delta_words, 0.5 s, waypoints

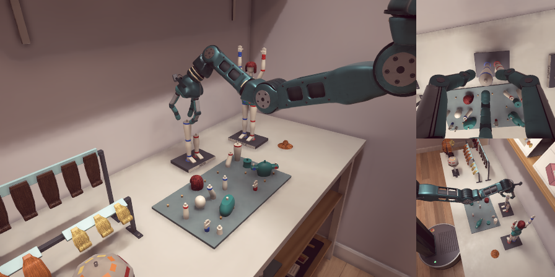R -90 394 1003, -16 98 12, 97 13 19, 44, tips 0 -30 152, 26 15 152, -27 15 152. Base. Camera 596, -1 44 90, 100 2 0

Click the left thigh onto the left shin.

R right 47 up 21 away 17 tipaway 1 cw 12 tipright 2 open 1t500501500i501500500m500500499 B500500500
